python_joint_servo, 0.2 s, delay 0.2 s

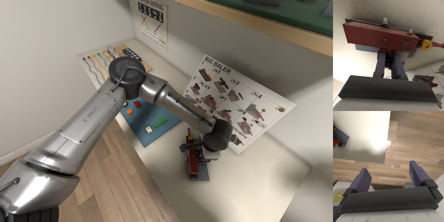R joints 143 72 -114 134 119 -99 61, 317 -317 318, 0 0 -100, 0 -100 0, 94. L joints 96 16 -110 104 92 -71 -150, 451 2 73, -1 1 -100, 84 54 0, 18. Torso joints 424. Base. Head 34 54. Camera 221 41 604, 49 33 -81, 55 -83 0
right.servo_j([2.492, 1.259, -1.994, 2.336, 2.081, -1.721, 1.057])
right.gripper.move(0.094)
left.servo_j([1.683, 0.272, -1.921, 1.822, 1.607, -1.245, -2.617])
left.gripper.move(0.018)
torso.move(0.424)
base.move(0.000, 0.000, 0.000)
head.move(0.587, 0.941)

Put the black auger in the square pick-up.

right.servo_j([2.492, 1.259, -1.993, 2.336, 2.082, -1.721, 1.057])
left.servo_j([1.668, 0.274, -1.929, 1.823, 1.585, -1.231, -2.612])
left.gripper.move(0.029)
